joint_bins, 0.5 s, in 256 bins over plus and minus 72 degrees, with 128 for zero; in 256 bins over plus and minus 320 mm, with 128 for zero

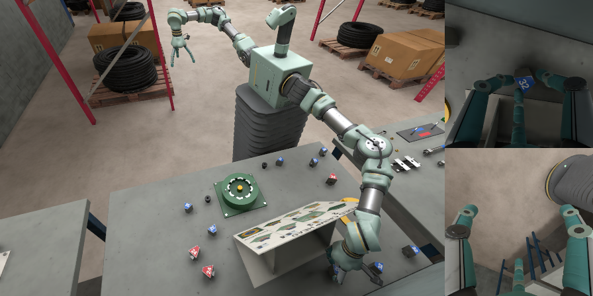R joints -15 112 21 95 -106 114 65, 385 -519 1154, 0 0 -100, 0 100 0, 142, tips 0 -82 147, 71 41 147, -71 41 147. L joints 114 93 -135 59 -110 82 -21, 249 788 893, -2 12 -99, 81 58 5, 34, tips 0 41 146, 15 -9 146, -15 -9 146. Torso joints 405. Base. Camera 694 776 1702, -29 -62 -73, -91 42 0

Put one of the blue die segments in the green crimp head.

128 128 128 128 128 128 128 255 128 128 128 128 128 128 128 128 128 128 128 128 128 128 128 128 41 128 120 128 128 128 128 128 128 128 128 128 128 128
